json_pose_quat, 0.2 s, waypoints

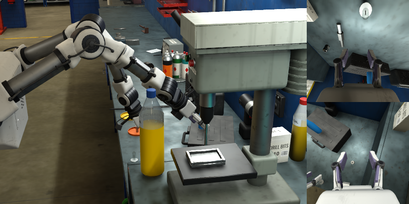R 782 -49 269, 63 23 -74, 34 -94 0, 62. L 619 157 112, 39 -2 -92, -10 99 -7, 55. Camera 416 -1383 909, 13 92 -37, 99 -15 -2
{"right": {"position": [0.782, -0.049, 0.269], "rotation": [0.063, -0.920, -0.161, -0.352], "gripper": 0.062}, "left": {"position": [0.619, 0.157, 0.112], "rotation": [0.200, -0.056, 0.978, -0.024], "gripper": 0.055}}

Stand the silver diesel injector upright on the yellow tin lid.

{"right": {"position": [0.781, -0.049, 0.269]}, "left": {"position": [0.638, 0.117, 0.096], "rotation": [0.267, 0.007, 0.963, -0.049]}}
